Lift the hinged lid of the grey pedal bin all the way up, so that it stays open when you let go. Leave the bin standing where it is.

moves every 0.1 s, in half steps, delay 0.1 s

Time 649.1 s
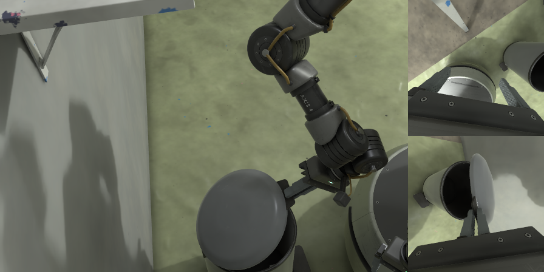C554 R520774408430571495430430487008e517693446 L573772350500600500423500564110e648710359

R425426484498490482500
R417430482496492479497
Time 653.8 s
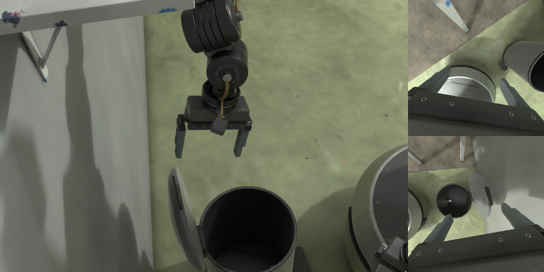C554 R479721402476594478405472485110e488638476 L573772350500600500423500564110e648710359

done
